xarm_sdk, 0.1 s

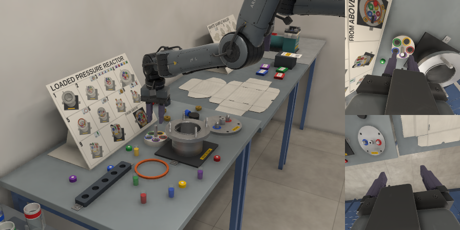R 200 -270 1100, 0 0 -100, 0 -100 0, 94. L 456 130 913, 0 0 -100, -97 -24 0, 32. Base. Camera -163 1183 1510, 42 -80 -43, -88 -47 1
right.set_servo_cartesian([200.3, -270.5, 1100.0, -180.0, 0.0, 0.0])
right.set_gripper_position(850)
left.set_servo_cartesian([456.4, 130.1, 912.9, 180.0, -0.1, -75.9])
left.set_gripper_position(289)
base.move(0.0, 0.0, 0.0)

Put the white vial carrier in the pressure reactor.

right.set_servo_cartesian([200.4, -270.3, 1099.9, -180.0, 0.0, 0.0])
left.set_servo_cartesian([456.4, 130.1, 900.9, 180.0, -0.1, -75.9])
